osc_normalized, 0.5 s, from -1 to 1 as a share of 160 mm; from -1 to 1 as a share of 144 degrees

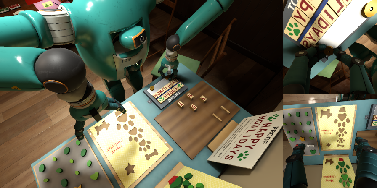R 371 -289 266, 0 0 -100, 0 100 0, 126, tips 0 -75 146, 12 74 147, -12 74 147. L 256 149 35, 0 0 -100, -78 -63 1, 17, tips 0 17 146, 12 -18 146, -12 -16 146. Base. Camera 572 -279 664, -43 31 -85, 63 78 -3

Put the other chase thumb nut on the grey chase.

[0.000, 0.000, 0.000, 0.000, 0.000, 0.000, -1.00, 0.000, 0.000, 0.000, 0.000, 0.000, 0.000, 0.000, 0.000, 0.000, 0.001, 0.011, -0.003, -0.001, -0.002, -0.406, 0.97, 0.000, 0.000, 0.000, 0.000, 0.000, 0.000, 0.000, 0.000, 0.000, 0.000, 0.000, 0.000]
